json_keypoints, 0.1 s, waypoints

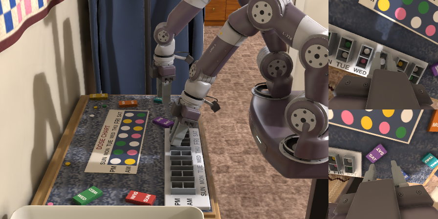R 425 -217 888, 1 0 -100, 35 -94 0, 41. L 390 11 843, 34 7 -94, 19 -98 0, 17. Base. Camera 430 1117 1466, 0 -90 -43, -100 0 0
{"right": {"points": [424.6, -216.4, 1007.8, 414.8, -188.2, 887.7, 436.2, -244.9, 887.9]}, "left": {"points": [349.2, 3.1, 955.6, 394.0, -6.8, 843.3, 387.0, 29.0, 843.2]}, "base": [0.0, 0.0, 0.000]}

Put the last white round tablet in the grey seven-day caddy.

{"right": {"points": [424.5, -216.4, 1008.4, 414.6, -188.2, 888.3, 436.0, -244.8, 888.6]}, "left": {"points": [353.4, -0.4, 954.5, 398.2, -10.3, 842.3, 391.9, 24.3, 842.2]}, "base": [0.0, -0.3, 0.000]}
